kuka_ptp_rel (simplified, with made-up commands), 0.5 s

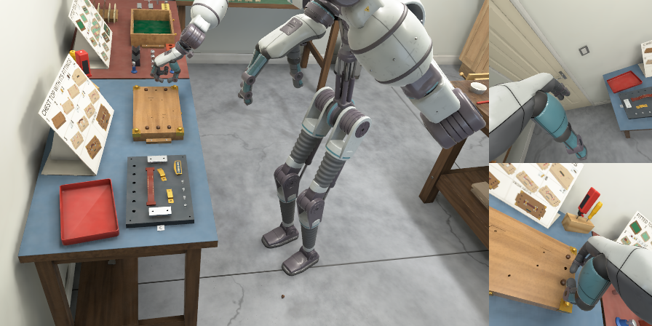R joints 41 86 -65 117 26 -52 89, 506 -535 880, 1 -1 -100, 87 -49 1, 5, tips 24 38 133, 27 74 135, 9 55 82. L joints 90 65 -42 103 73 -98 29, 645 427 1416, 0 0 -100, -100 0 0, 119, tips 21 14 152, 30 -130 154, 6 -130 154. Torso joints 556. Base. Camera 1181 1108 1906, -45 -63 -64, -86 51 10

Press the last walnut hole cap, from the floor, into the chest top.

R: PTP_REL {A1 3.96, A2 5.18, A3 5.93, A4 6.59, A5 10.67, A6 -3.68, A7 -8.45}
R: GRIP(15.9)
R: SET_thumb({thumb_x 0.4, thumb_y -3.3, thumb_z -0.1})
R: SET_index({index_x -0.9, index_y 5.5, index_z 0.0})
R: SET_middle({middle_x 0.0, middle_y -0.3, middle_z 6.5})
L: PTP_REL {A1 0.02, A2 -0.08, A3 -0.04, A4 -0.07, A5 -0.05, A6 -0.01, A7 -0.01}
